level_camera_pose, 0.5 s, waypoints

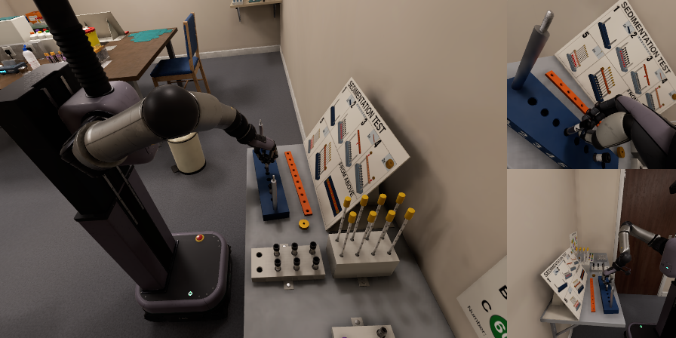R -8 545 635, 0 100 0, 100 0 1, 7, tips 13 30 104, 20 51 105, 5 47 105, -8 36 47. Base. Camera 1437, -6 67 74, 100 9 0
R498636409500600500600500501007t500500500i500500500m500500500r500500500 B500500500

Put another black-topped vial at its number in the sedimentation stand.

R498638408500600500600500501000t502511497i498492497m501497499
